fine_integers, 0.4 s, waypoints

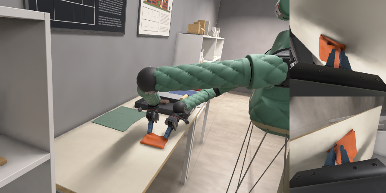R 589 51 24, 12 67 -73, 0 74 67, 17. L 696 54 33, -18 58 -80, 2 -81 -59, 17. Base. Camera 246 1229 618, 38 -88 -28, -91 -42 8
58857,5055,2353,685,28238,10925,1686,69560,5388,3343,-25034,-962,2153,1683,0,0,0

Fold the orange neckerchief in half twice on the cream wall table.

58995,2368,4342,657,28368,10552,1719,69806,2657,5509,-25193,-930,2201,1683,3,-4,0
